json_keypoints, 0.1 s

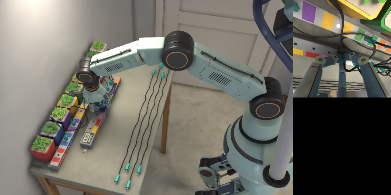R 620 24 900, 0 -15 -99, -15 -98 15, 6, tips 0 -9 145, 10 6 146, -10 7 145. Base. Camera 214 810 1909, 16 -65 -74, -97 -23 0
{"arm": {"points": [619.8, 42.3, 1018.2, 621.6, 36.5, 897.7, 617.8, 11.3, 901.6], "thumb": [0.0, -8.9, 144.5], "index": [9.9, 6.1, 145.6], "middle": [-10.2, 6.8, 145.2]}, "base": [0.0, 0.0, 0.000]}

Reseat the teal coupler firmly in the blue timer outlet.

{"arm": {"points": [619.6, 43.2, 1019.2, 622.1, 42.7, 897.9, 616.7, 7.0, 903.4], "thumb": [0.0, -22.0, 145.5], "index": [17.5, 10.1, 145.1], "middle": [-17.7, 10.3, 144.6]}}
